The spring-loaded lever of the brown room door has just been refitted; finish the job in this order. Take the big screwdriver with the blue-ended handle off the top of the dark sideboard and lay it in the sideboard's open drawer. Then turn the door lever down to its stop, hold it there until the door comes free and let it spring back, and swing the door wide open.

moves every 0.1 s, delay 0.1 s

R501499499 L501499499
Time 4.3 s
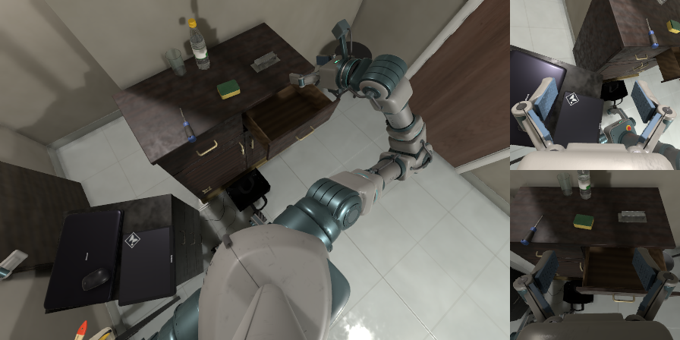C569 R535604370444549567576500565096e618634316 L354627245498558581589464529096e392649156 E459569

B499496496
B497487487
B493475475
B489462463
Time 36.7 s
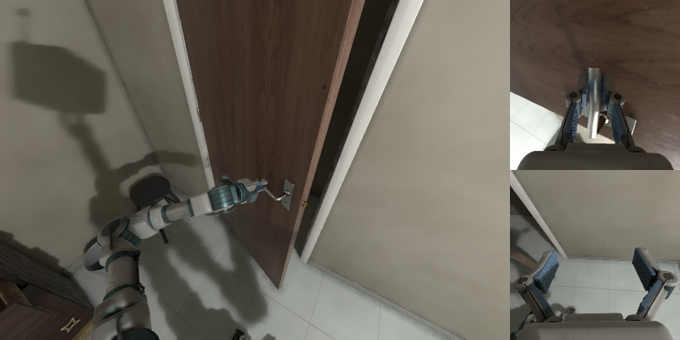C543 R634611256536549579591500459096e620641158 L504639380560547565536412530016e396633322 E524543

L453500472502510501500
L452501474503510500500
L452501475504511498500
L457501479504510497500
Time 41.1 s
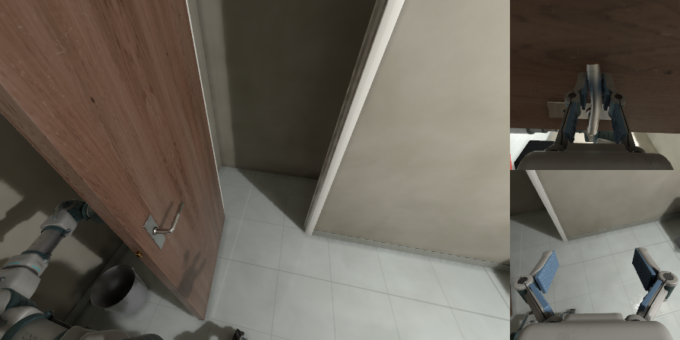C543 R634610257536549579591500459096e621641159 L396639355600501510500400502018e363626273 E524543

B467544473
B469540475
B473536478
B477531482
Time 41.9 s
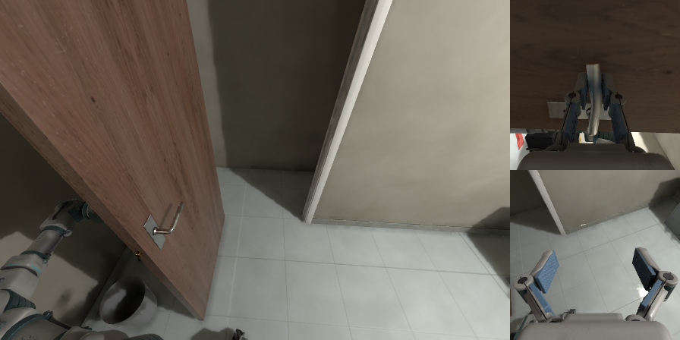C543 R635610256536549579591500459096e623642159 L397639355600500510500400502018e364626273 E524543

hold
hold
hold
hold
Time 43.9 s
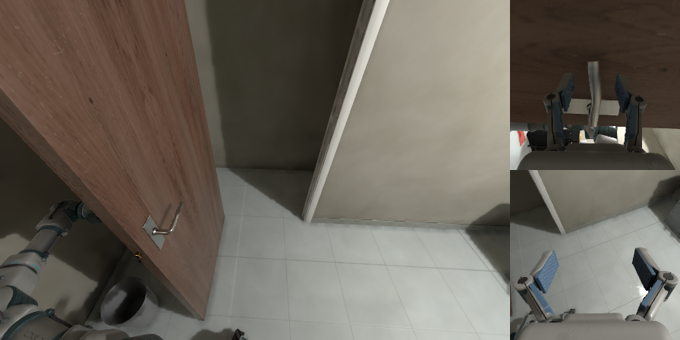C543 R634611256536549579591500459096e621641159 L391639355600501510501400502056e363626274 E524543

L475498488500490500500
L481498485500486500500
L487498483500484500500
L488498482500483500500e497509453
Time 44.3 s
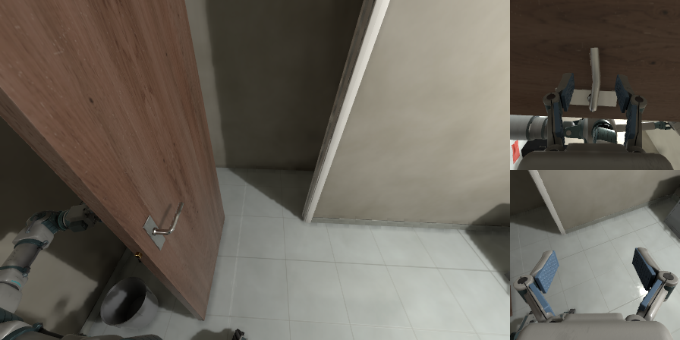C543 R634610256536549579591500459096e621641158 L381639350596501526500400502056e361627266 E524543

L488498481500484500500
L488498481501484500500
L489498483500485500500
L491498486500487500500
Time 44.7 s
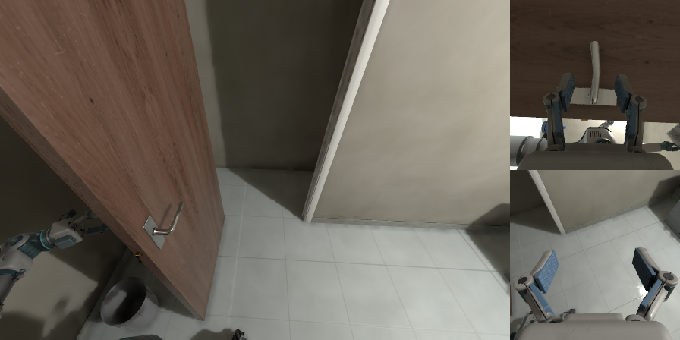C543 R634611257536549579591500459096e621641159 L375639342586501552500400502056e362630241 E524543

L494499491500492500500
hold
L500498499
L500498499500500500500
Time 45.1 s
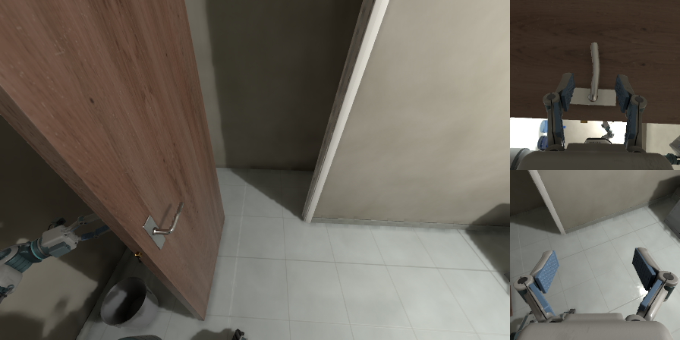C543 R634611257536549579591500459096e621641159 L374639340582501558500400502056e362630236 E524543

hold
hold
L501498499
hold
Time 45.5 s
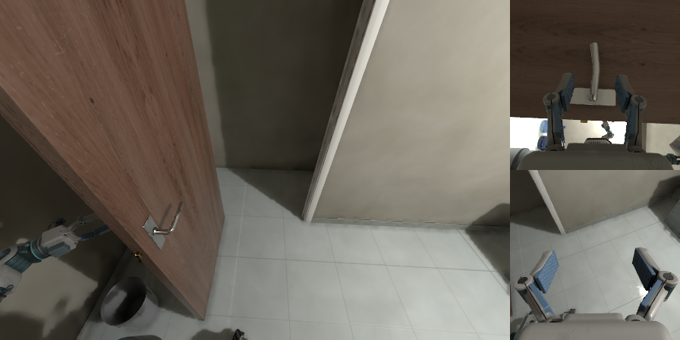C543 R634611257536549579591500459096e621641159 L373639340582501558500400502056e362630236 E524543

hold
hold
hold
hold
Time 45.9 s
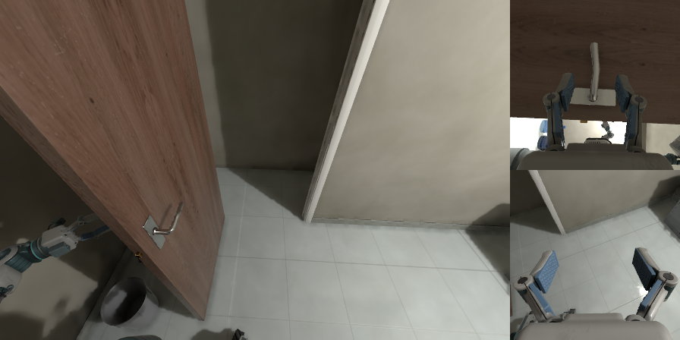C543 R634611257536549579591500459096e621641159 L374639340582501558500400502056e362630236 E524543

hold
hold
hold
hold
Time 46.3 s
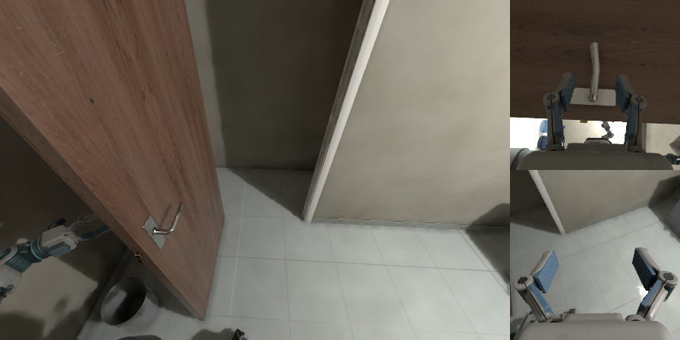C543 R634611257536549579591500459096e621641159 L374639340582501558500400502056e362630236 E524543

done
